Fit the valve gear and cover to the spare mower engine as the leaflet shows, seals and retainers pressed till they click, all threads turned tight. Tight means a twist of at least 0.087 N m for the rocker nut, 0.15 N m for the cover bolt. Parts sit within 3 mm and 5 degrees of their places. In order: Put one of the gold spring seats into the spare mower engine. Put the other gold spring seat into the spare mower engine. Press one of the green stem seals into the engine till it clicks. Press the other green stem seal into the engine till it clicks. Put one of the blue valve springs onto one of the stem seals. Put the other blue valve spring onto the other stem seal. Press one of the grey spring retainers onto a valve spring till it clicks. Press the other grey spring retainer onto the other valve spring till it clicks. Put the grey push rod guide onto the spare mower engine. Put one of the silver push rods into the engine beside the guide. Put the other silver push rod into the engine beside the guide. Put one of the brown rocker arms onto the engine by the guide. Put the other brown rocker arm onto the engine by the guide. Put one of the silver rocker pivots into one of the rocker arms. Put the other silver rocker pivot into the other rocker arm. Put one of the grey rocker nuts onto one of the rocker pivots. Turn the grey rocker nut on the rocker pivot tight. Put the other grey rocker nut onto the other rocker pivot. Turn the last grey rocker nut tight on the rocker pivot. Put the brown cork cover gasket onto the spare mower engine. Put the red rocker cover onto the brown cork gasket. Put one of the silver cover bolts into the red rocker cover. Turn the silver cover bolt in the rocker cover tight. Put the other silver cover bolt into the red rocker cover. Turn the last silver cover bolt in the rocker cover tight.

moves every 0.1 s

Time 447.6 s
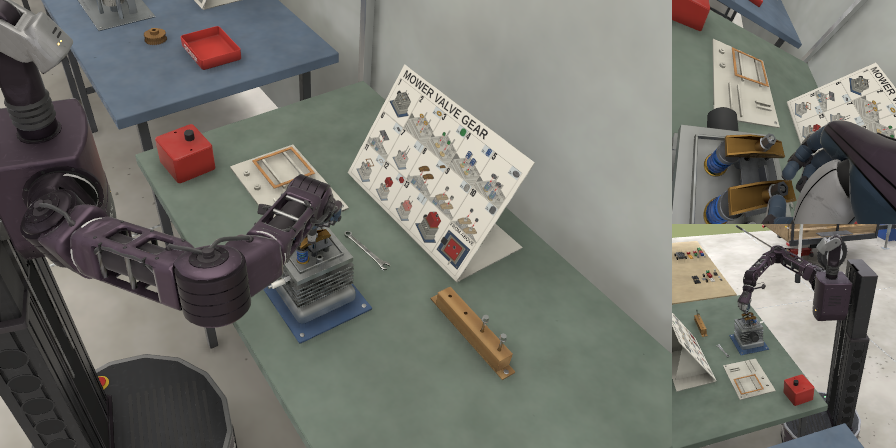C545 R491724470501600499510501599008t515525590i515554592m505536562r492534556l482533550e461666389

R498500501500446501500
R497499503500442500500e519517531
R497499503501454500500
R498499502501475500500
hold
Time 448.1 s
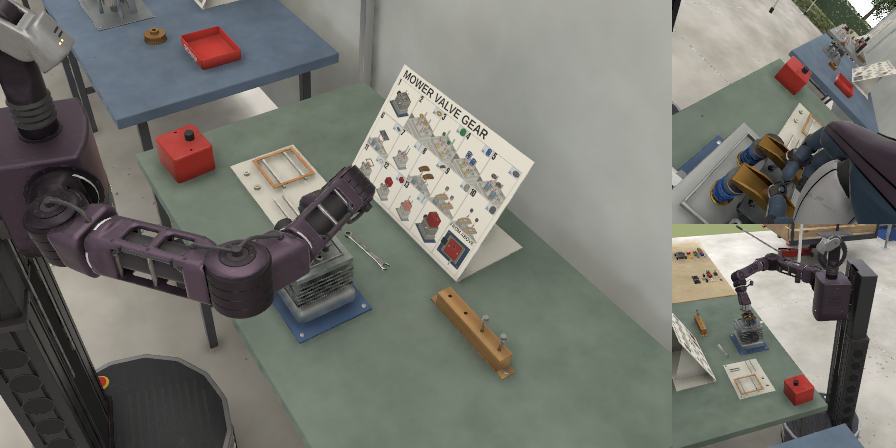C545 R491724471500600501445499583009t515525590i515554592m505536562r492534556l482533550e468674399

hold
hold
R499500501499498500500
R499500501499497500500t499504500i500495500
hold
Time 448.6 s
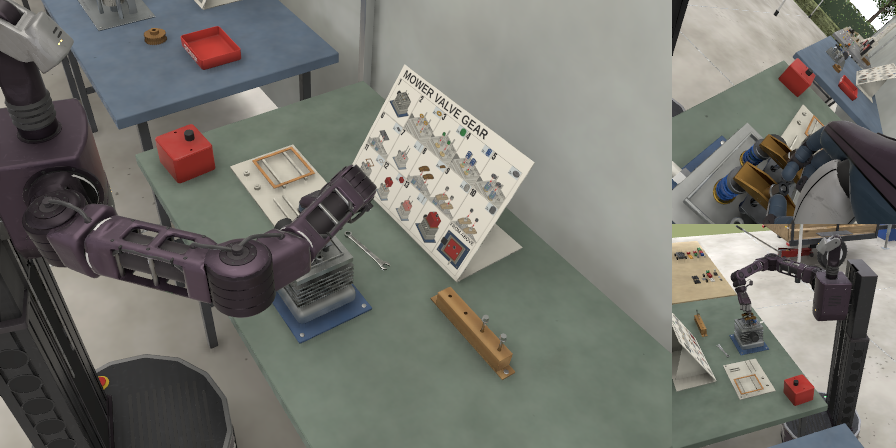C545 R491724470500600500443500582006t514526590i515552592m505536562r492534556l482533550e468674400

R499500501t500504500i500495500
R499500501499500499500i500495500
Rt500497500i500495500
Rt500498500i500499500
R499500501500500500500t501502498i501498498r500500499
